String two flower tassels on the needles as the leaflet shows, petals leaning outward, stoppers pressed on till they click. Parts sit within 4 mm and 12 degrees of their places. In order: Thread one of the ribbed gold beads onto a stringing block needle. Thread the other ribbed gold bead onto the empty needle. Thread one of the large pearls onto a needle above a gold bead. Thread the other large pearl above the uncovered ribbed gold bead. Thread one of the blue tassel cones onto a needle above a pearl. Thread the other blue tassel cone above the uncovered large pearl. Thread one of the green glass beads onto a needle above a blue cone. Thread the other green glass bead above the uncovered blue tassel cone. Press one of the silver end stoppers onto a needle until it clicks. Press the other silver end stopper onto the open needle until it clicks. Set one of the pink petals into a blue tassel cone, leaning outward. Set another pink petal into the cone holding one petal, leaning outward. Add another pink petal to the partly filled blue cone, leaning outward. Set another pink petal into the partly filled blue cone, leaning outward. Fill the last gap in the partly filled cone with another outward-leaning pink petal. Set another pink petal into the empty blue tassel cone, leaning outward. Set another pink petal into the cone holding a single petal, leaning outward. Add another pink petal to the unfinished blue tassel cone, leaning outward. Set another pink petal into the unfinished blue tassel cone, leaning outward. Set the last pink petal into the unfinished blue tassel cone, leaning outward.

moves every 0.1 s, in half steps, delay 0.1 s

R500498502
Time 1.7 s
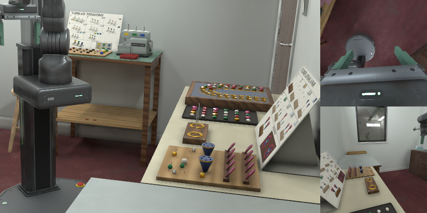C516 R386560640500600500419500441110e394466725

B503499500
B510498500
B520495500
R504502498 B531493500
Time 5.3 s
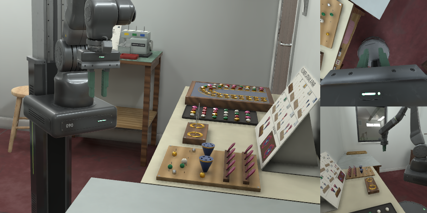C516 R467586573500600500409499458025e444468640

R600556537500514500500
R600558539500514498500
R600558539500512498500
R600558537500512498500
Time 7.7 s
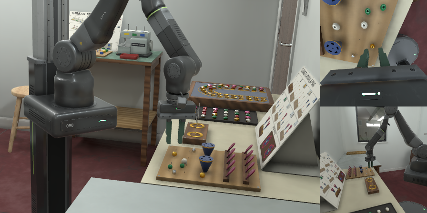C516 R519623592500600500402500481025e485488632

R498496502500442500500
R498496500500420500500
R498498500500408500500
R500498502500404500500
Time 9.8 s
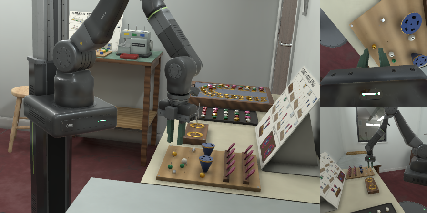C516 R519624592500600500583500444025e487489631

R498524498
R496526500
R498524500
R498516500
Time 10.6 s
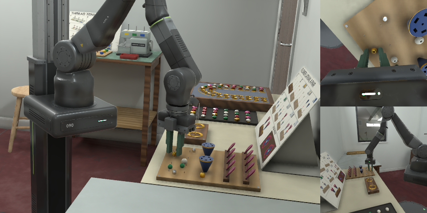C516 R519632592500600500583500444025e491493629

hold
hold
hold
hold
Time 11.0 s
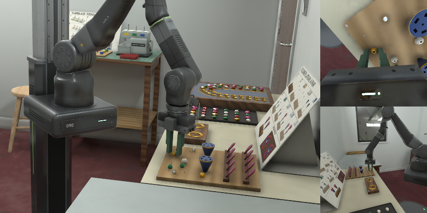C516 R519632592500600500583500444025e491493629

hold
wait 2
R500480502498502500500
R501458508498504500500
R510436539500518500500
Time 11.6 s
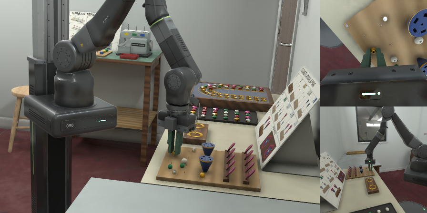C516 R520629592500600499582500443014e488490631

R521428572500532500500
R529432598500542500500
R534444609502548500500
R536450613502552500500
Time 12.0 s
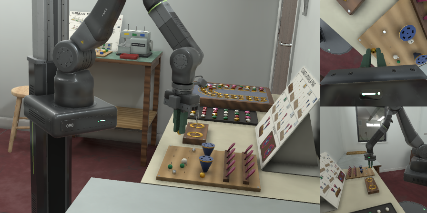C516 R524616606500600499569499427014e483483643

R537452615502552500500
R537456617502552500500
R537462619502554498500
R537470621500556498500
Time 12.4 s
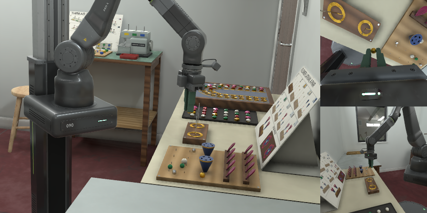C516 R532606631499600499535499406014e479477658

R537478619502554500500
R534494607502548500500
R528510590502540500500
R517522555502524500500
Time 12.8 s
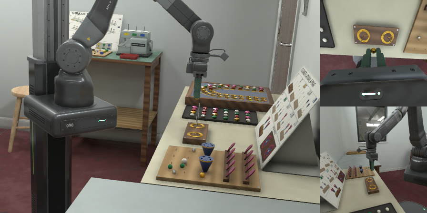C516 R541602659500600499492499400014e479477673

R506526520502510500500
R500516502
hold
R498500500
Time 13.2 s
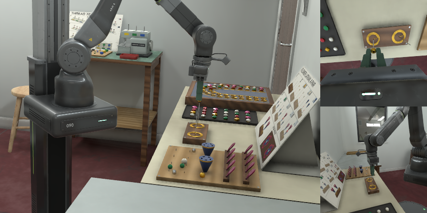C516 R543606664500600500484500401014e482478674

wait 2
R498500500
R498502500
R498504500
R498508500
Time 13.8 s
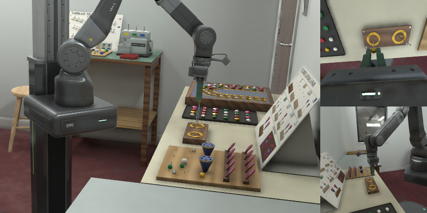C516 R543606664500600500484500401014e482478674

R498510500
R498508500
R498506500
R498504500
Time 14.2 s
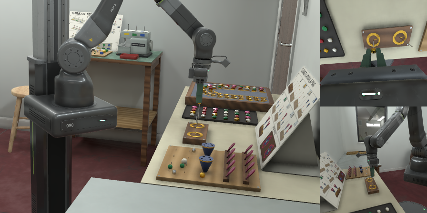C516 R543608664500600500484500401014e484479674

hold
hold
R498514500
R498534500
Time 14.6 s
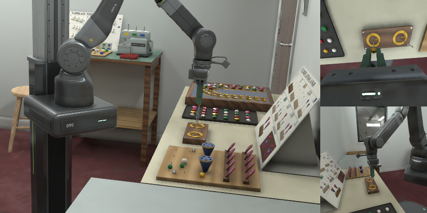C516 R543609664500600500484500401014e484479674

R498556500
R498568500
R498566500
R498554500
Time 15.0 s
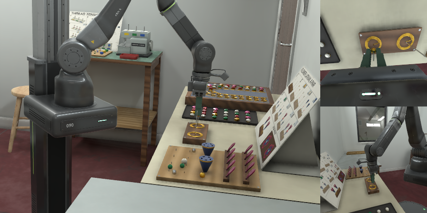C516 R543622664499600500484499401014e492485675

R498536500
R498522500500500498511
hold
R498502500
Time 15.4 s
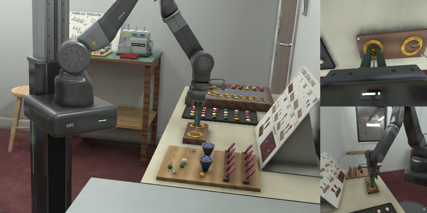C516 R543629664500600500484500401014e498490676

hold
hold
hold
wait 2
R498478500
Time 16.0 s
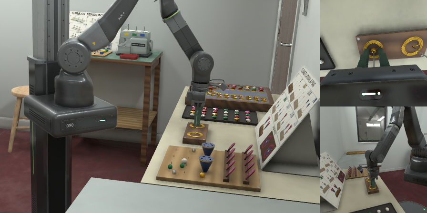C516 R543630664500600500484500401025e498490676

R498454500
R498422500
R498398496
R496404476500496500500
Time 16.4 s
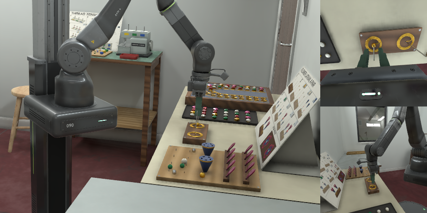C516 R543617664500600500484500401025e492485675

R495426450500490500500
R496462416500482502500
R494492386500476502500
R492508372500474500500
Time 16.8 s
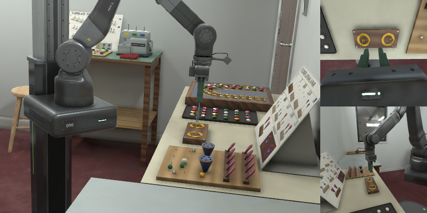C516 R542604650500600500494500400025e481478669

R492512370500474500500
R492516372498474500500
R492518372498474500500
R490516370498474500500
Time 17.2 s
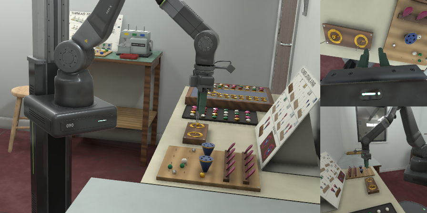C516 R541607622500600500514500401025e485481655

R490516370498474498500
R492516372498474498500
R492516372500474500500
R492518372500474500500
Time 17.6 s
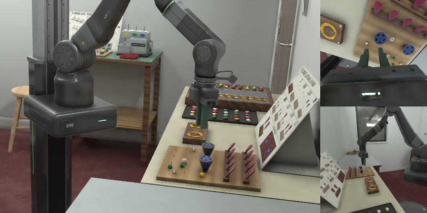C516 R540610593500600500534500406025e488487639

R490518374498474500500
R491520376498474500500
R493524382498476498500
R494540408498482498500
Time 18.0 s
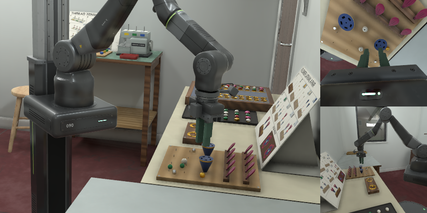C516 R538616562500600500554500416025e491500619

R495554442498488500500
R498550474498494500500
R499534494
R498516502
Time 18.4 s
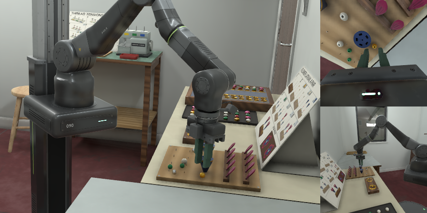C516 R537625554500600500559500419025e494508612

hold
hold
hold
R502506500500494500500
R504514498500488500500
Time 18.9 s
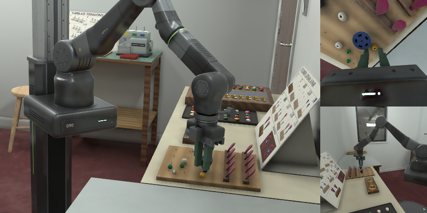C516 R537627554500600500559500419025e495509611

R502522500500488500500
R500524500500490500500
R500520500
R500512500
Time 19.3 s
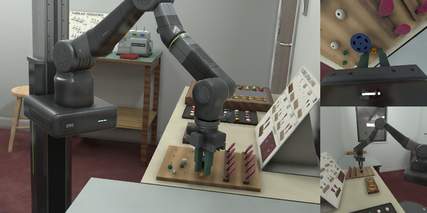C516 R538632554500600500565500424025e497513610

hold
hold
R498498500500500500476
hold
hold
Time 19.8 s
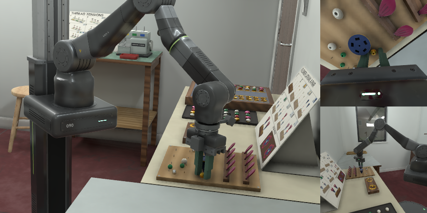C516 R538633554500600500565500424025e497513610

hold
hold
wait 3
R498478502
R498454502
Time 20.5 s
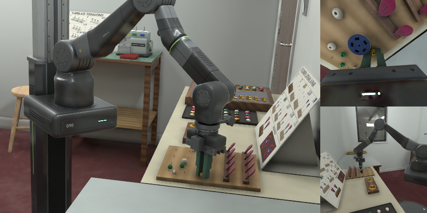C516 R538633554500600500565500424014e497513610

R499426508500502498500
R498410522500506500500
R500418562500518500500
R499442602500530500500
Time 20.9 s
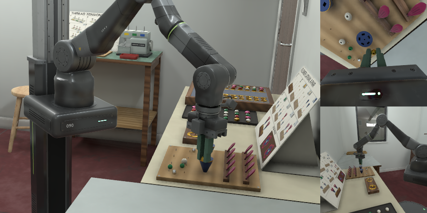C516 R538616558500600499562500422014e491500618

R501462624500536500500
R500474629502538500500
R500478629502538500500
R500478631502538500500
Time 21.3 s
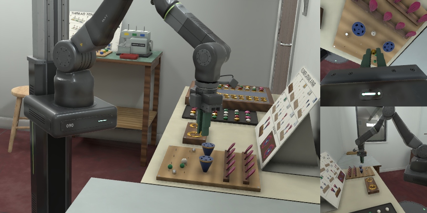C516 R539609585500600499539499408014e487488635

R500478631502540500500
R500478631502540500500
R500478631502538500500
R500482629500538500500
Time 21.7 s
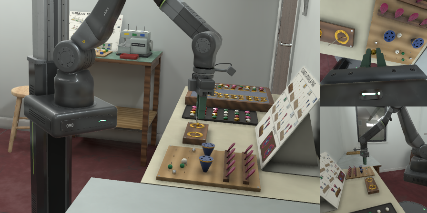C516 R539605610500600499513499401014e484482648

R498494615500534500500
R499506597502528500500
R501518558502518500500
R500524522
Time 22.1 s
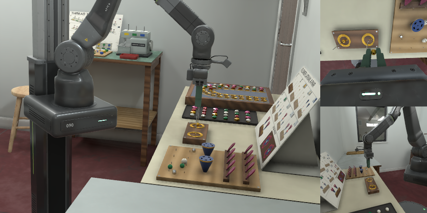C516 R539604637500600499486499401014e481478661

R498518504502502500500
hold
hold
hold
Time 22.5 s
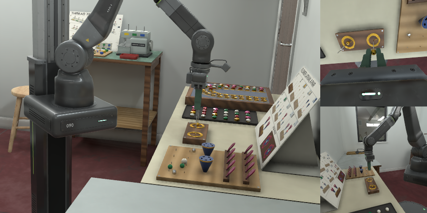C516 R539607638500600500484500401014e483479661

hold
R498500500
R498502500
R498506500
R498510500
R498510500
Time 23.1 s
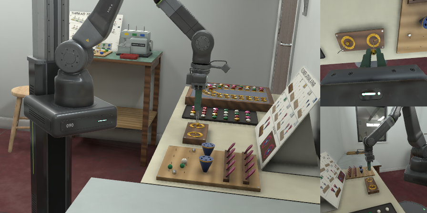C516 R540608638500600500484500401014e483479661

R498508500
hold
hold
hold
R498514500
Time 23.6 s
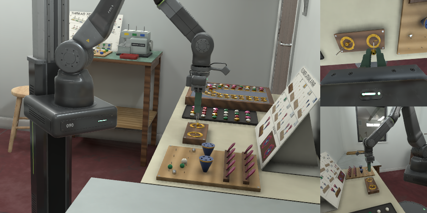C516 R540610638500600500484500401014e485480661

R498530500
R498550500
R498564500
R498564500
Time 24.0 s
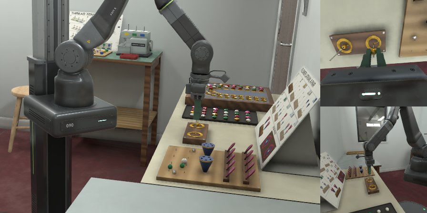C516 R540618638500600500484500401014e489483661

R498552500
R498534500
R498520500500500500512
R498508500
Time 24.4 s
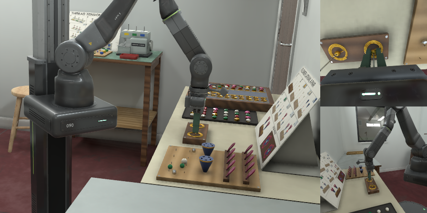C516 R540629638500600500484500401014e498490660

hold
hold
hold
hold
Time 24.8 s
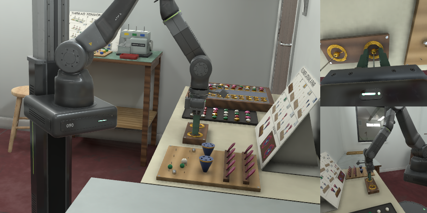C516 R540629638500600500484500401026e498491660

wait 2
R498482500
R498460500
R496428500
R498404498
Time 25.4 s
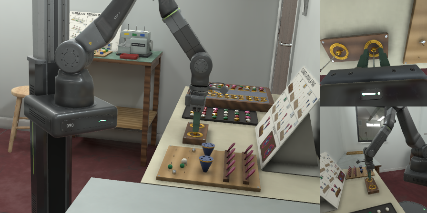C516 R540625638500600500484500401026e496488660

R499406488500504500500
R501426472500508500500
R506462435500520500500
R509494401500530500500
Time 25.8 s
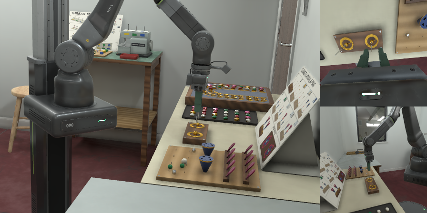C516 R540605633500600500479500402026e483479658

R509516383500534500500
R509524383500536500500
R509526383500536500500
R509528383498534500500
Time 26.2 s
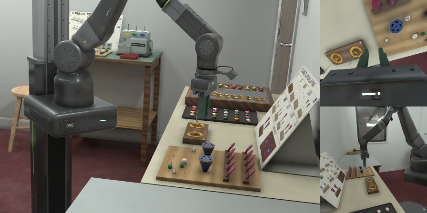C516 R543609608500600501454501411026e489486643

R508534385498534500500
R508540395498532500500
R507550423498524498500
R502556454498514498500
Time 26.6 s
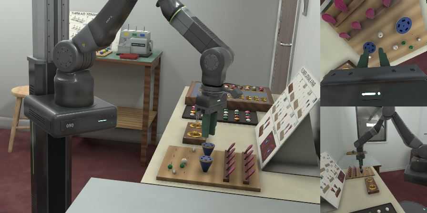C516 R545616586499600500436500424026e494495632

R500546480
R500532496500502500500
R498514502
hold
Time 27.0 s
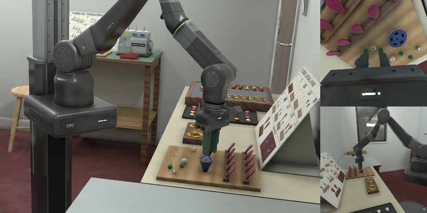C516 R545626580500600500431500428026e499502626

hold
hold
R500516500
R500530500
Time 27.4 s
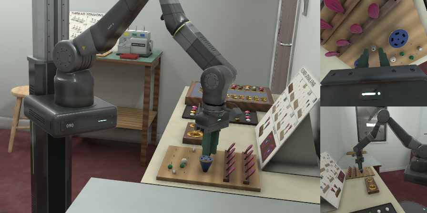C516 R545627580500600500431500428026e499502626

R498530500
R498520500
R498510502
hold
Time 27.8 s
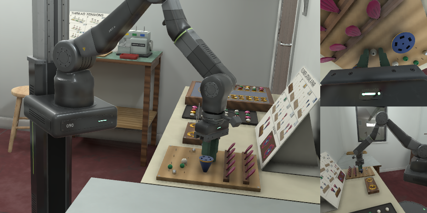C516 R546633580500600500431500428026e501506625

hold
R498498500500500498474
hold
hold
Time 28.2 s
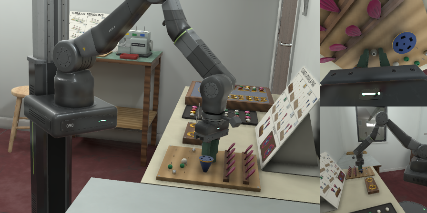C516 R546633580500600500431500428026e502506625

hold
R498498500
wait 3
R498482500
R498462502
